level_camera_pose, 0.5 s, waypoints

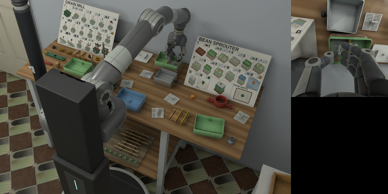R 200 1170 1535, -4 100 1, -92 -4 39, 8, tips 0 -16 175, 30 14 178, 0 15 179, -30 14 178. Base. Camera 1282, 1 70 71, 100 -2 0
R550793634496600501408496539008t500500500i500500500m500500500r500500500 B500500500

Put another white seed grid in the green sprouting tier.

R550791634496600500408496539008
